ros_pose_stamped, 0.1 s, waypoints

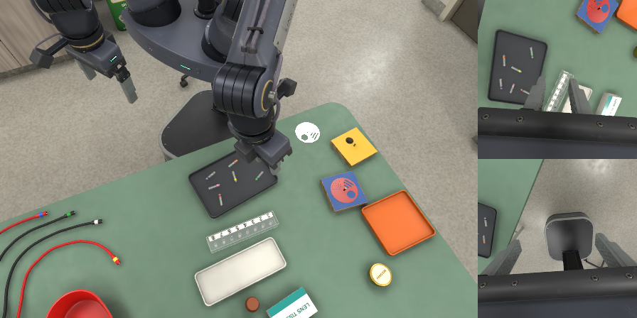R 437 85 221, 0 0 -100, 0 -100 0, 110. L 401 460 189, -12 21 -97, 27 95 17, 33. Camera 681 561 753, -40 -24 -88, -54 84 1
right_pose: {position: {x: 0.4374, y: 0.0854, z: 0.2213}, orientation: {x: 1.000, y: 0.000, z: -0.001, w: 0.001}}
right_gripper: {position: 0.1100}
left_pose: {position: {x: 0.4011, y: 0.4601, z: 0.1890}, orientation: {x: -0.130, y: -0.984, z: -0.096, w: 0.076}}
left_gripper: {position: 0.0329}

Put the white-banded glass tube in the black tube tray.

right_pose: {position: {x: 0.4372, y: 0.0854, z: 0.2210}, orientation: {x: 1.000, y: 0.000, z: -0.001, w: 0.000}}
left_pose: {position: {x: 0.4243, y: 0.4652, z: 0.1617}, orientation: {x: -0.291, y: -0.914, z: -0.223, w: 0.174}}
left_gripper: {position: 0.0203}
